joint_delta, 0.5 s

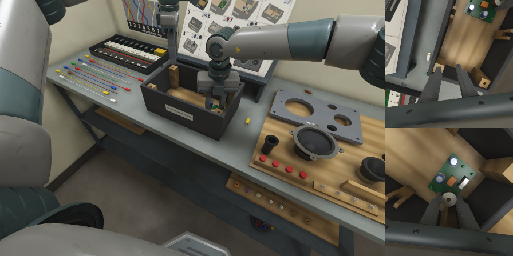R joints 102 0 -107 82 -76 75 59, 590 111 857, 0 0 -100, 34 -94 0, 35. L joints 112 37 -111 73 109 -88 -40, 714 320 979, 0 0 -100, -95 -31 0, 35. Torso joints 601. Base. Camera 129 29 1322, 60 22 -77, 34 -94 0

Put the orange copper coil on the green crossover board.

R492498495499494494502465 B500500500
